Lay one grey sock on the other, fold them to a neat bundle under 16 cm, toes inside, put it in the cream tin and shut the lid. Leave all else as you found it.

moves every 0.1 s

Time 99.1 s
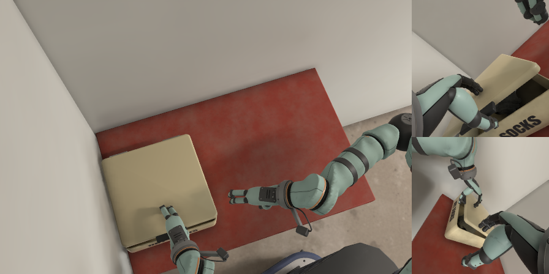C570 R528789313475597505405474517064t513501604i518578605m503578605e622763349 L483799302484594529544533417060t512498604i518426605m504424606e518807213

L503516494t501496501
L503513493t500492500i500504500
L505509493t501482499i500510500m500505499
L507504493t501472496i499517498m501508498
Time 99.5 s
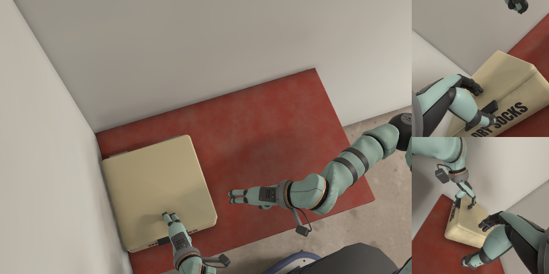C570 R528790313475597505405474517064t513501604i518578605m503578605e622763349 L484805299484594529544533417053t512492605i518429605m503426605e522807207

L509499494t502477497i499514499m501507499
L510496496t502485498m500508500
L507496499t502493499i501509500m500504501
Lt502498499i501503499m500500501
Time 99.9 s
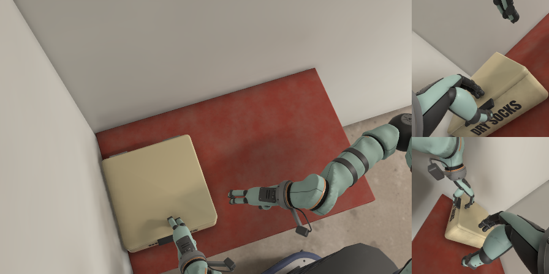C570 R528789313475597505405474517064t513501604i518578605m503578605e622763349 L487805297484594529544533417035t511483604i517437605m503434605e524808205

Lt502501500i501499500m500498500
Lt502503500i500497500m500497500
L501497500499500499500t501497500i500503500m500503500
L502489497495500497500t501500500i500500501m500501500
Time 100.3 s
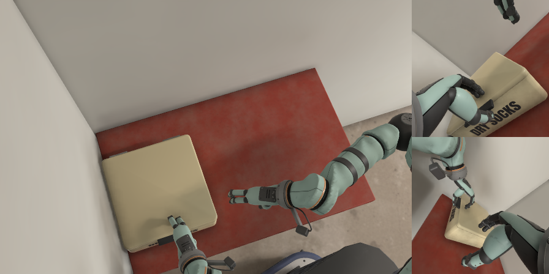C570 R528790313475597505405474517064t513501604i518578605m503578605e622763349 L487804297486595527545531416036t512484604i518437605m504434605e524808206

L502478497491500495500t500508501i500492501m500495501
L500470505491501495500t500515500i500485500m500489500
L498467517493501497500m500490500e469491548
L497470528e470487546
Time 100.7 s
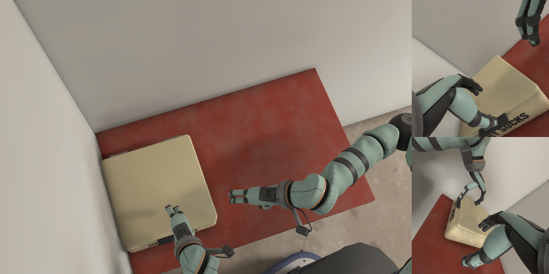C570 R528790313475597505405474517064t513501604i518578605m503578605e622763349 L487792302491598516545518413060t512497604i518424605m504424605e515806222

L497474535500499500500e481487545
L498477538502499501500
L499479536
L500486521501500501500
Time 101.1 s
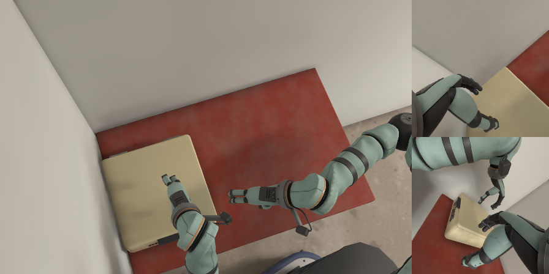C570 R528790313475597505405474517064t513501604i518578605m503578605e622763349 L486783318491598517546519413063t513498604i518423605m504423605e509800241

L501494506
hold
hold
hold
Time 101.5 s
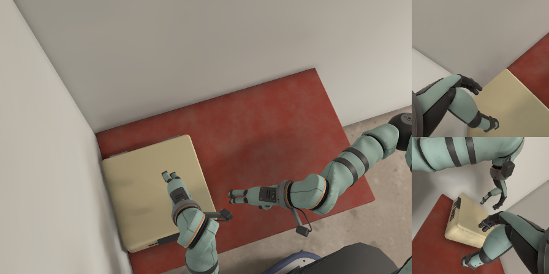C570 R528789313475597505405474517064t513501604i518578605m503578605e622763349 L486782318490598518546520414063t513498604i518423605m504423605e508799243

hold
L501499500
L502499500
hold
hold
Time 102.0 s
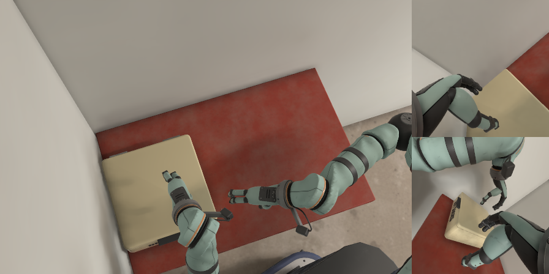C570 R528790313475597505405474517064t513501604i518578605m503578605e622763349 L486783319490598518546520414063t512498604i518423605m504423605e508799243

hold
hold
hold
hold
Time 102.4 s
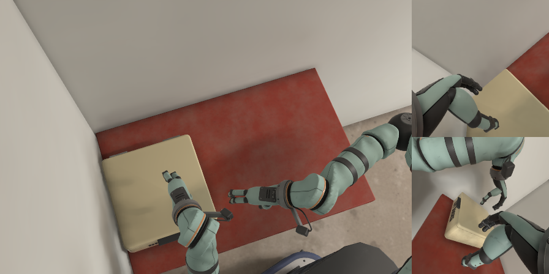C570 R528790313475597505405474517064t513501604i518578605m503578605e622763349 L486783318490598518546520414063t512498604i518423605m504423605e508799243

hold
hold
hold
hold
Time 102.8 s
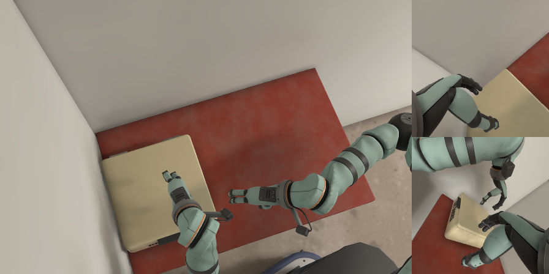C570 R528790313475597505405474517064t513501604i518578605m503578605e622763349 L486783318490598518546520414063t513498604i518423605m504423605e508799243

done
